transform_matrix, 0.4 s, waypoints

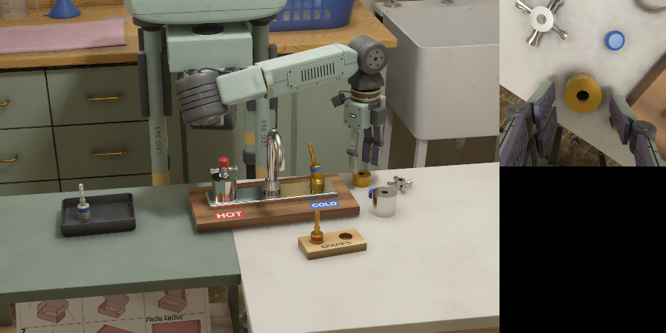R 494 309 57, 0 0 -100, 63 -78 0, 52. Camera 2087 -123 838, -89 10 -44, 12 99 -2
matrix: 0.779 0.628 0.005 0.494 0.628 -0.779 0.001 0.309 0.005 0.002 -1.000 0.057; gripper: 0.052

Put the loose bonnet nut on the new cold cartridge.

matrix: 0.779 0.627 0.005 0.494 0.627 -0.779 0.000 0.309 0.004 0.003 -1.000 0.022
